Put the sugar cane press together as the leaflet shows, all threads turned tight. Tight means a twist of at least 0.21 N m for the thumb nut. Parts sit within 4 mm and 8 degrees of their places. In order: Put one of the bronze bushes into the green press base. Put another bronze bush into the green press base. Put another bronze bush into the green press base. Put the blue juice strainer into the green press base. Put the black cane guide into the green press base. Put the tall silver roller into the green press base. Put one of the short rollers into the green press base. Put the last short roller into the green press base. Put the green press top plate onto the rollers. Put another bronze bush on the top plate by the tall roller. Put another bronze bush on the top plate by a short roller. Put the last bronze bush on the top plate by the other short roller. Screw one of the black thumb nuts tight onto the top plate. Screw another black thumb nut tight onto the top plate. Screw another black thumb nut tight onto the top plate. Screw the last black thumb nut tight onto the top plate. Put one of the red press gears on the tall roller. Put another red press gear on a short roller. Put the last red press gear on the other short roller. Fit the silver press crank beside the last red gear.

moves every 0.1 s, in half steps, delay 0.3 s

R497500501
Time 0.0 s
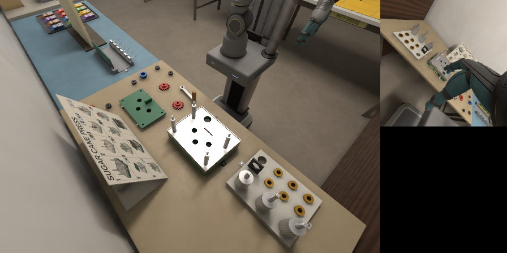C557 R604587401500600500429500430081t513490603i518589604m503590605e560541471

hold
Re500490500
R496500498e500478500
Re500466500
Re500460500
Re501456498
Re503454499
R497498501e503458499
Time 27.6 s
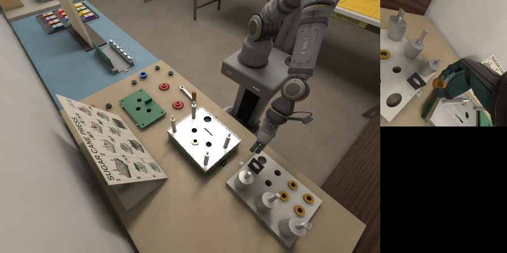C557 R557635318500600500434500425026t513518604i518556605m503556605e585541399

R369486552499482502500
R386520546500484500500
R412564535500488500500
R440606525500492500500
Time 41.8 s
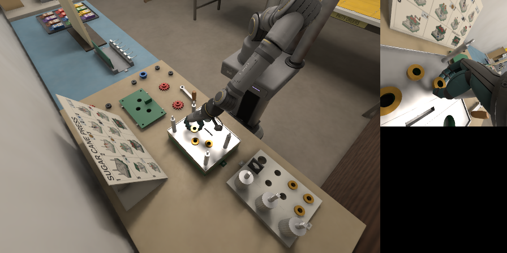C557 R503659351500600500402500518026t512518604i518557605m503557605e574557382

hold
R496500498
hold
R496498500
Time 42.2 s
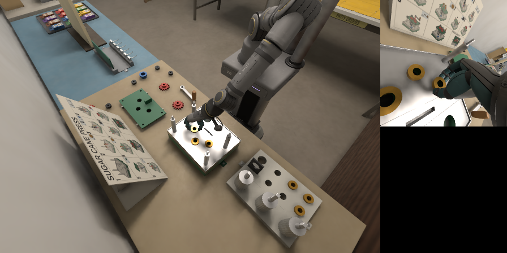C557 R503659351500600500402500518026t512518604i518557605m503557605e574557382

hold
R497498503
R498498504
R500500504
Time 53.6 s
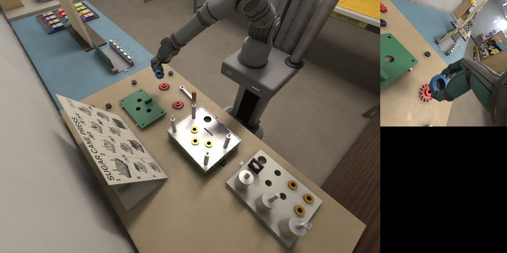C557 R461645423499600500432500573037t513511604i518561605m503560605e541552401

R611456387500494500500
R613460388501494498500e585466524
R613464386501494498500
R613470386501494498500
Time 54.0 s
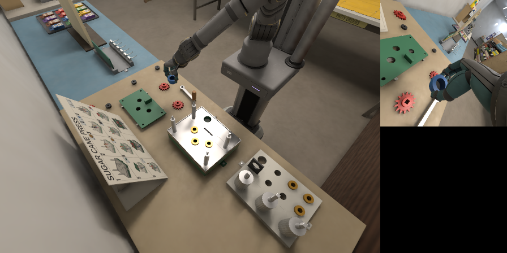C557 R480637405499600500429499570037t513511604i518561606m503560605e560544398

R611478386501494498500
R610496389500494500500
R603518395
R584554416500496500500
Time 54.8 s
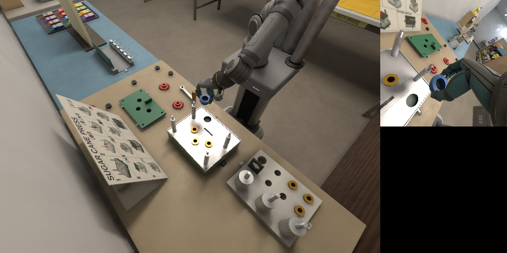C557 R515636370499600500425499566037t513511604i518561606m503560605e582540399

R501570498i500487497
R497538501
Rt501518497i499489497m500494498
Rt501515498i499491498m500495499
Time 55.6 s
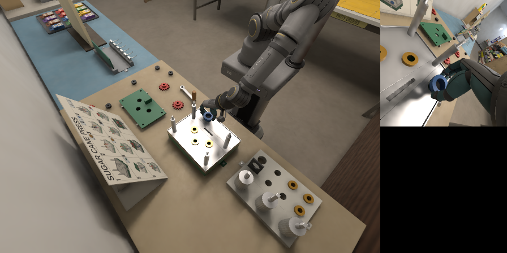C557 R519657367500600500424500565038t512510604i518561605m504560605e583553386

R497506501
R499508502
R499506502
R499504502
R497502501
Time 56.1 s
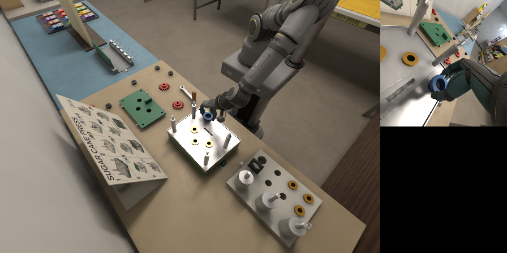C557 R519657367500600500424500565038t512510604i518561606m504560605e583554385

hold
hold
Rt502515498
hold
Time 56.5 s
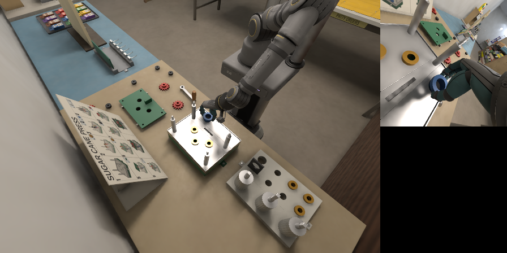C557 R519658367500600500424500565038t512510604i518561606m504560605e583554385

hold
R500504500t502518498i499489498m500494498
R500508500t502518497
R500510500i499488497
R497512501t501518497
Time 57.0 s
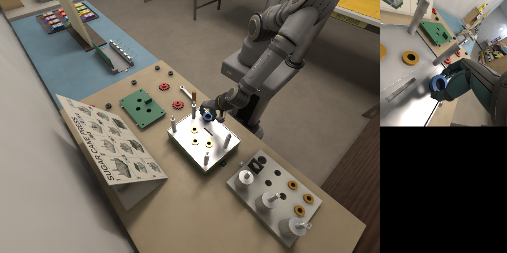C557 R519658367500600500424500565038t513510605i518561606m504560605e583554385

R497512501
R497512501
R499510502
Rt500520497m500494498
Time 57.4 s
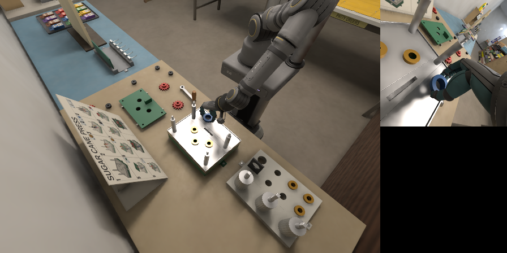C557 R519660367500600500424500565037t514510604i517561606m504560605e583555384

R500510500t500522496i500487497m500493498
Rt501525495i500485496m501492497
Rt501526495
Rt500525495i499484496
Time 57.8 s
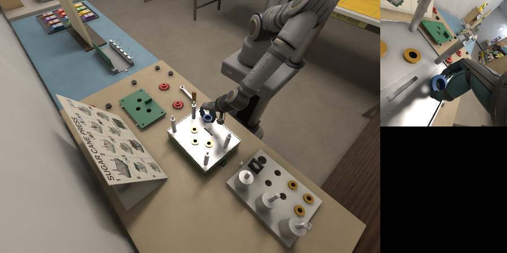C557 R519661367500600500424500565037t514510604i517560605m503560605e583556383

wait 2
R500506500t500513499i500492499m500496499
R500504500t501500500i501500500m500499500
R500502500t500499500i500501500m500501500
R498500499t500499500i500502500m500502500
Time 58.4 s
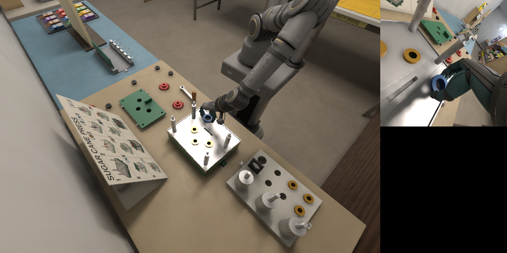C557 R519661367500600500424500565037t513510604i517560605m504560605e583556383

R498496499t500499500i500503500m500502500
R497492501t500498500i500503500m500503500
R497478501t500493500i500512500m500511500
R499460502t500494500m500512500
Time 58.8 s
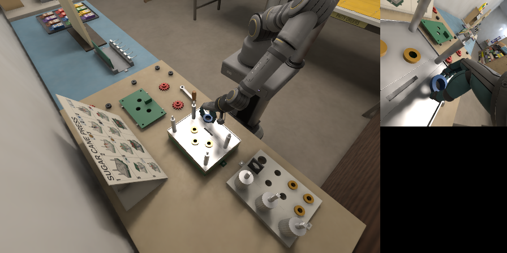C557 R519661367500600500424500565041t513508605i518562605m504561605e583556384

R504432495500496500500t500497500
R510410487500490500500t500501500
R528400464500474500500
R547404437500456500500
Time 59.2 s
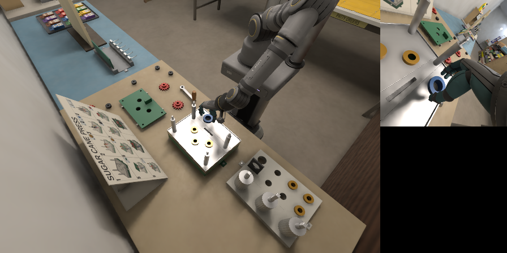C557 R519658367500600500424500565056t513503605i518572605m504571605e583554385

R569416409500436500500
R583428391500422500500
R591440382502414501500
R596448375500412500500
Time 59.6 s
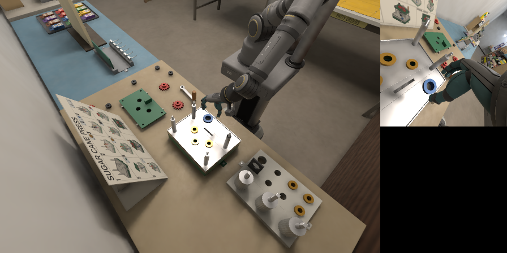C557 R523643362500600500417500555058t513503605i518574605m504574605e586545394

R597458373500410500500
R600464372500408500500
R597476373500408500500
R596492377500412500500
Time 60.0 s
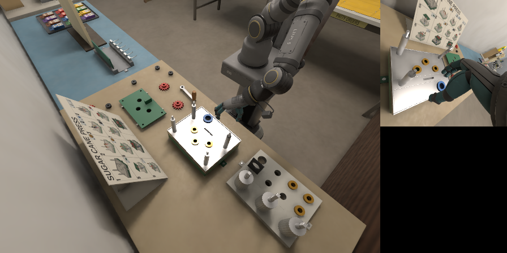C557 R537632343500600500401500512058t513504605i518574605m504574605e589540402

R580518394498424499500
R564544416498440499500
R542576444499460497500
R524596467499476497500
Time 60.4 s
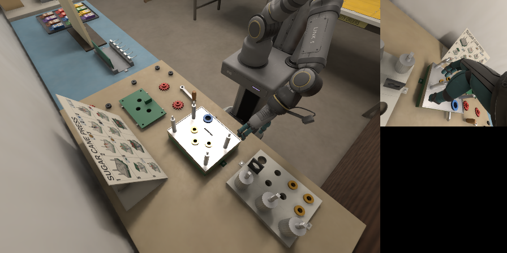C557 R554627322499600501408500461058t513504605i518574605m504574605e590541401

R508592486499488497500t499500500
R500572496
R497540501
hold
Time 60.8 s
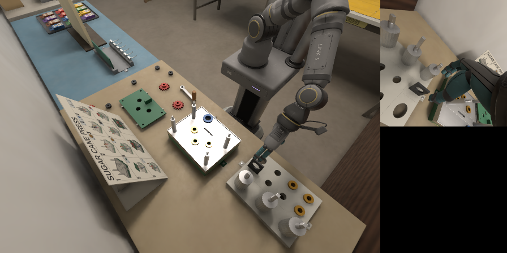C557 R563637310500600500423500436058t513504605i518574605m504574605e592547394

hold
hold
R497500501
hold
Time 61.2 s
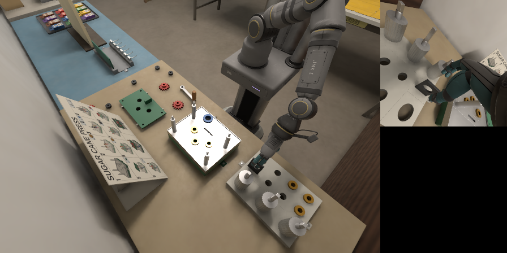C557 R564646310500600500424500435058t512503605i518574605m504574605e594551390

hold
R497500501t500502500i500497500m500497500
R496502500t500504500i500494500m500495500
Rt500504500
Rt500504500i500495500m499495500
R498502499t500504500i500495500m499495500
Rt500504500i500495500m500495500
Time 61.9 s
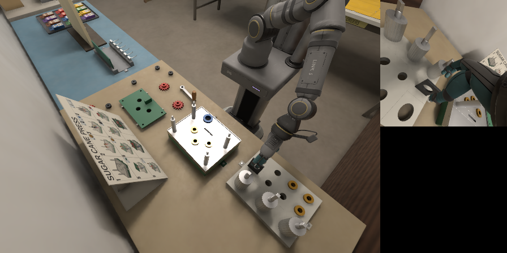C557 R564647310500600500424500435054t513505605i518572605m504572605e594552390

R497504501t500504500i500495500m500495500
R499504502t500504500i500495500m500495500
R499510502t500504500i500495500m500495500
R499518502t500505500i500495500m500495500
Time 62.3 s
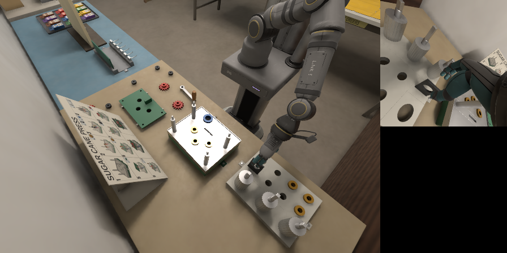C557 R563647309500600500424500435044t513510605i518565605m503566605e594552389

R497528501t500505500i500495500m500495500
R497534501t500505500i500495500m500495500
R498530499t500505500i500495500m500495500
R498526499t500505500i500495500m500495500
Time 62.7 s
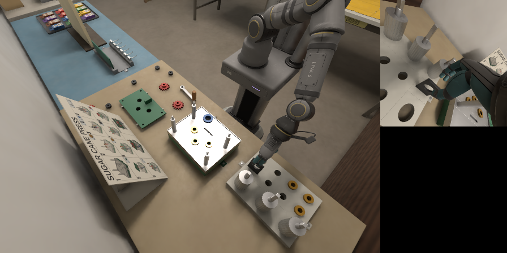C557 R563649310500600500424500435033t513514605i518559605m503560605e594553389

R497516501t500505500i500495500m500495500
Rt500506500i500495500m500495500
Rt500505500i500495500m500495500
R500500500t500506500i500495500m500495500
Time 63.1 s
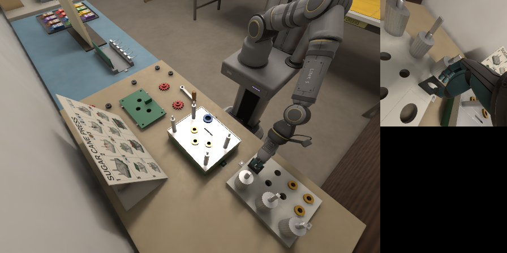C557 R563654309500600500424500435021t513520605i518553605m503554605e595556387

Rt500506500i500494500m500495500
Rt500506500i500494500m500495500
Rt500506500m500495500
Rt500506498i500496498m500499499
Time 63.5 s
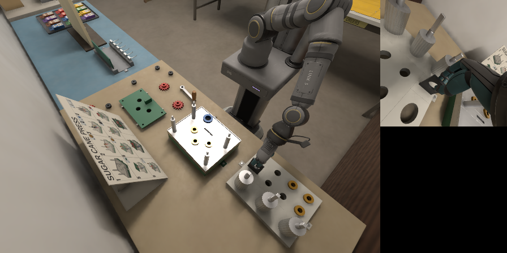C557 R563655310500600500424500435009t513526605i518547606m503548605e596557386

Rt501513495i499492496m500498498
Rt502520491i499488494m501495496
hold
Rt502519492i498487494m501493497
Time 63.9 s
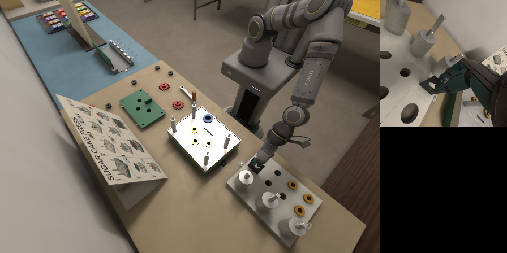C557 R563655309500600500424500435003t513529606i518544606m503544606e596557386

hold
hold
Rt502519492i497490496
hold
hold
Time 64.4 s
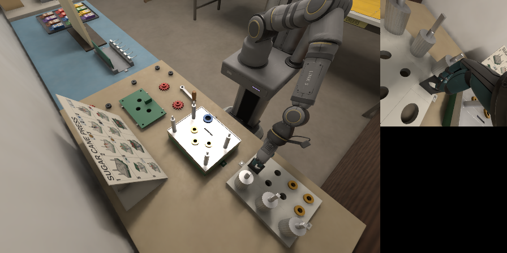C557 R563655309500600500424500435001t513530604i520543605m504544605e596557386

Rt501519493
hold
Rt500519493
hold
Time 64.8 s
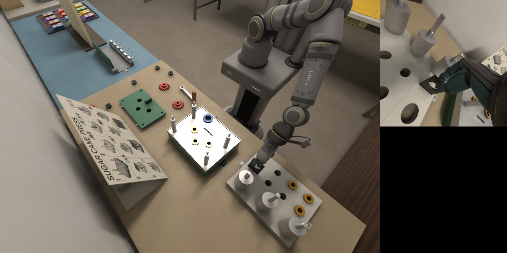C557 R563655309500600500424500435001t514531604i518544606m504544605e596557386

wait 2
R497494501
R497490501
R497482501
R499472502
R499456502
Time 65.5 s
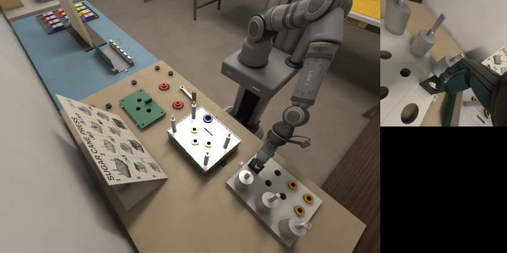C557 R563655309500600500424500435001t513531605i518544606m504545605e596557386

R497438501
R495406502
R491378505
R480358518
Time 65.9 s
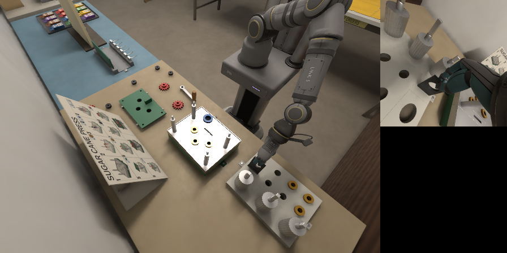C557 R563651309500600500424500435001t513531605i518544606m505545605e595554388

R466356531
R441372554
R418394574
R398422592
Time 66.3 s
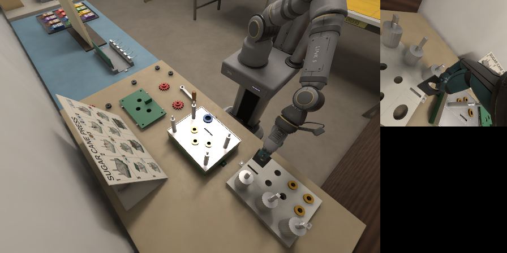C557 R562633310500600500424500435001t513531605i518544606m505545606e590545396

R388446601
R383472608
R380492609
R386518605
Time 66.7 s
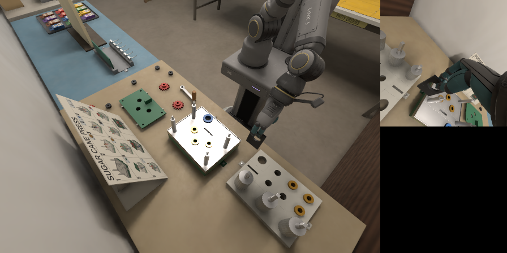C557 R551614321500600500424500435001t513531605i518544606m505545606e582534410

R394542595
R418578574
R441608554
R466626531
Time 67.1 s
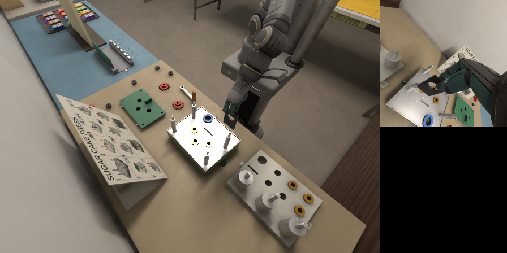C557 R531612338500600500424500435001t513531605i518544606m505545606e574530423

R481624516
R491600507
R497570503
R500538500
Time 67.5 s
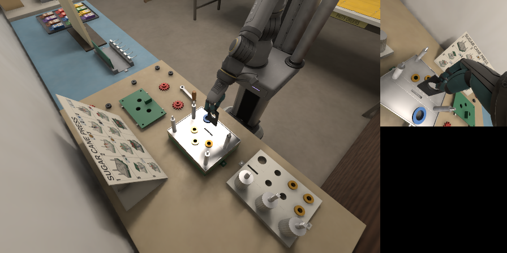C557 R520627348500600500424500435001t513531605i518544606m505545606e573531418

hold
hold
R498500499500498500500
hold
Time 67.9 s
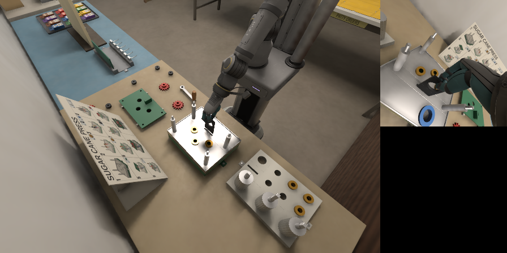C557 R519641349500600500424500435001t513531605i518544606m505545606e575536406

hold
hold
R497502501499502502500
R497504501496502505500
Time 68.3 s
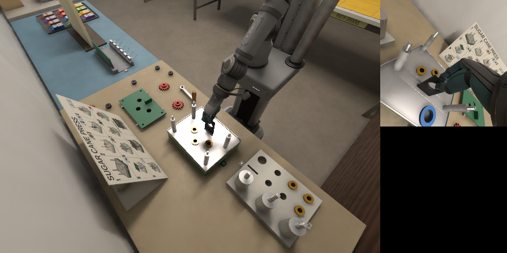C557 R519642349500600500425500434001t513531605i518544606m505545606e575537405

R498506499
R498506499
R498506499
R497506501
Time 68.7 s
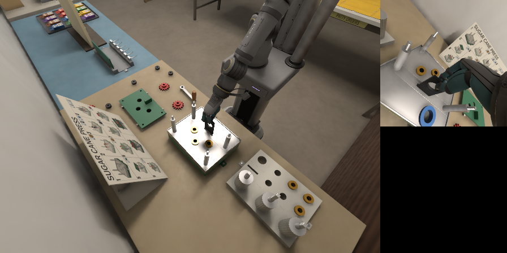C557 R519642349499600499424499435001t513531605i518544606m505545606e576537404

hold
hold
hold
R499502502
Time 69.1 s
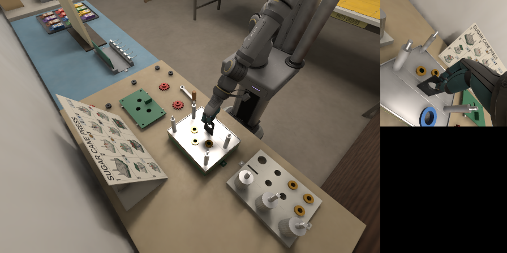C557 R519643349498600498424497435001t513531605i518544606m505545606e578538402

R499506502
R500508500
R498510499
R498510499
R497510501
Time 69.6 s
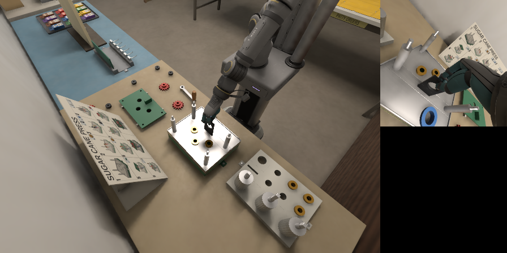C557 R519644349498600498424497435001t513531605i518544606m505545606e578539401

hold
hold
hold
Rt501509497i499494498m500496498
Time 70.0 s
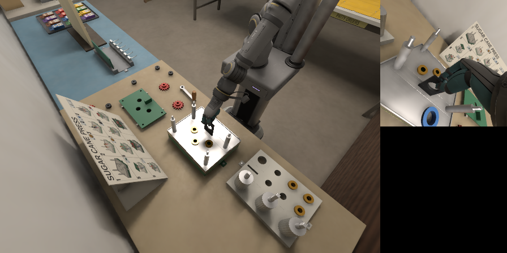C557 R519646349498600498424497435001t513531605i518544606m505545606e578540400

R497498501500502500500t499500500i500499500m500499500
Rt500499500i500501500m500501500
Rt500499500i500502500m500502500
R500498500500502500500t500499500i500503500m500503500
R500494500t500498500i500503500m500503500
R500484500t500493499i500509499m500508499
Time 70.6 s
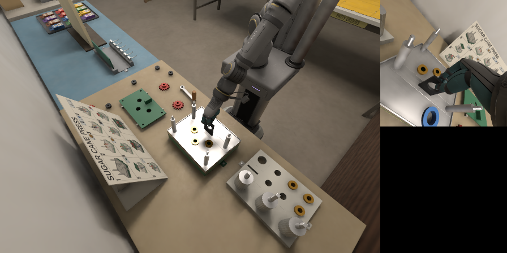C557 R519646349498600498424497435004t513529605i518545606m505545606e579540400

R498468499t500488499i500514499m500513499
R502448496t500484500i500517500m499517500
R507430488499498497500t500482500i500518500m499518500
R524432462495494496500t500482500i500518500m499518500
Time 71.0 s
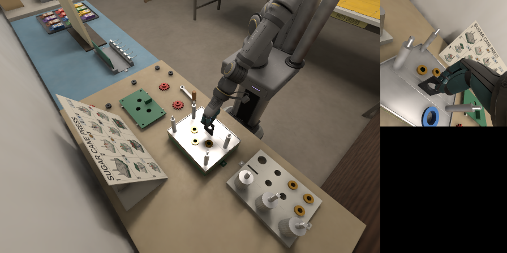C557 R519645349498600498423497436010t513527605i518549606m505550606e579540400

R540442434492490493500t500481500i500518500m500518500
R559458403489486489500t500488500
R569468383486484486500m500507500
R577478376487484484500
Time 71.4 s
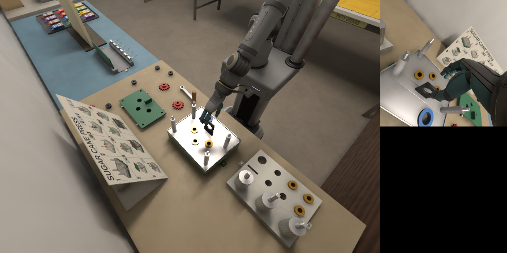C557 R520635347499600497424497435052t512507605i518571606m504571605e577535409

R576488378487484484500
R566506395488486487500
R550524419489488489500
R531536450492492493500
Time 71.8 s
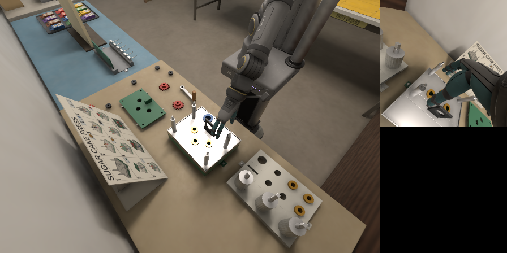C557 R531629329506599491429498429076t512495605i518583606m504583606e574535408

R514538476
R503526493
hold
hold
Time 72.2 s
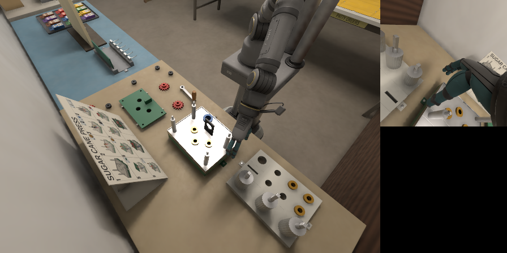C557 R541632314513598487434499425076t512495605i518583606m504584606e572539401

R499500502
R499500502
hold
R502498496
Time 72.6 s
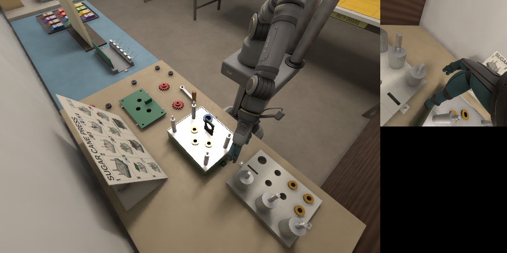C557 R542635313514598486435498424076t512495605i518583606m504584606e572541398

R507494488499498497500
R517488468498496495500
R532480444495492491500
R548476420492488488500
R563472398491486485500
